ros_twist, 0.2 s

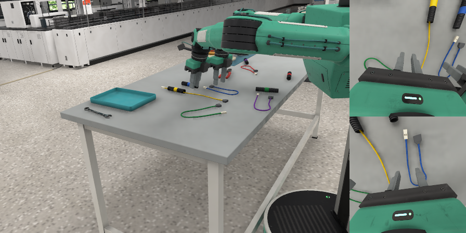R 489 -220 58, 8 -8 -99, -68 -73 0, 42. L 605 -106 80, 19 -18 -97, -65 -76 1, 20. Base. Camera 593 1149 466, 8 -92 -39, -100 -6 -6

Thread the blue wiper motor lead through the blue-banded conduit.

right_twist: {linear: {x: 0.157, y: -0.133, z: 0.017}, angular: {x: 0.35, y: 0.38, z: 0.04}}
right_gripper: {position: 0.042}
left_twist: {linear: {x: -0.073, y: -0.006, z: -0.010}, angular: {x: 0.02, y: 0.05, z: 0.00}}
left_gripper: {position: 0.020}
cmd_vel: {linear: {x: 0.000, y: 0.000}, angular: {z: 0.00}}
